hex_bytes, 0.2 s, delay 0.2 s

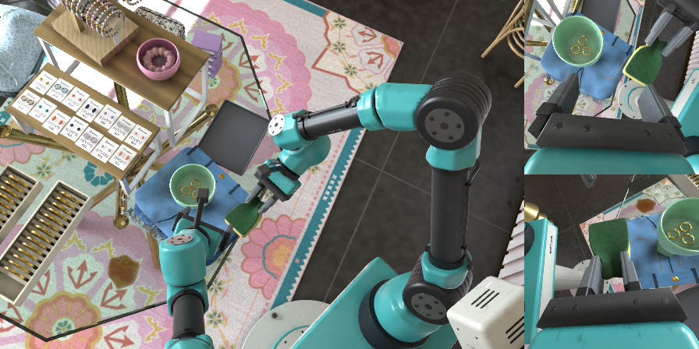R 107 1237 409, -57 57 -59, -71 1 70, 29. L -14 1188 339, 22 78 59, 93 2 -37, 94. Camera 1482, 9 93 36, 100 -9 0

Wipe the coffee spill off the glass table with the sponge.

8818018A8800800800B9578587F7CB71B8E08B000B
